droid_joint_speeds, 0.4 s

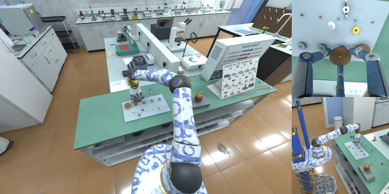R joints 15 61 58 77 -54 70 -28, 596 163 71, 1 -1 -100, 25 97 0, 52, tips 0 -34 146, 29 17 146, -29 17 146. Torso joints 509. Base. Camera 19 144 732, 67 -7 -74, -10 -99 0

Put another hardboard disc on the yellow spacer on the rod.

[0.57, -0.30, 0.13, 0.35, 0.12, -0.07, -0.25, 0.75, 0.000, 0.000, 0.000, -0.003, -0.003, -0.003, 0.003, -0.001, -0.001, 0.000, 0.000, 0.000, 0.000]
